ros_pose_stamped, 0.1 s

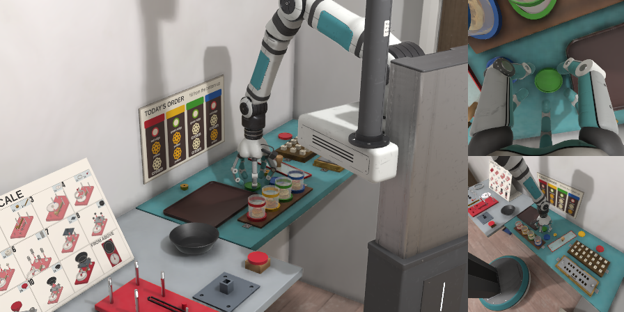R 596 57 31, -1 0 -100, 74 67 -1, 70, tips 0 -43 147, 41 -13 147, 25 35 147, -25 35 147, -41 -13 147. Base. Camera -1065 1154 971, 78 -48 -40, -53 -85 -1
pose: {position: {x: 0.5959, y: 0.0572, z: 0.0308}, orientation: {x: -0.406, y: -0.914, z: 0.002, w: 0.002}}
gripper: {position: 0.0698}
thumb: {thumb_x: 0.0000, thumb_y: -0.0431, thumb_z: 0.1468}
index: {index_x: 0.0409, index_y: -0.0133, index_z: 0.1467}
middle: {middle_x: 0.0250, middle_y: 0.0346, middle_z: 0.1468}
ring: {ring_x: -0.0251, ring_y: 0.0348, ring_z: 0.1466}
little: {little_x: -0.0410, little_y: -0.0132, little_z: 0.1466}
base: {forward: 0.0000, left: 0.0000, turn_left: 0.000}

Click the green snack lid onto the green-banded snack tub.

pose: {position: {x: 0.5949, y: 0.0568, z: 0.0178}, orientation: {x: -0.406, y: -0.914, z: 0.001, w: 0.001}}
gripper: {position: 0.0700}
thumb: {thumb_x: 0.0000, thumb_y: -0.0432, thumb_z: 0.1467}
index: {index_x: 0.0411, index_y: -0.0128, index_z: 0.1466}
middle: {middle_x: 0.0250, middle_y: 0.0348, middle_z: 0.1467}
ring: {ring_x: -0.0250, ring_y: 0.0350, ring_z: 0.1465}
little: {little_x: -0.0411, little_y: -0.0132, little_z: 0.1465}
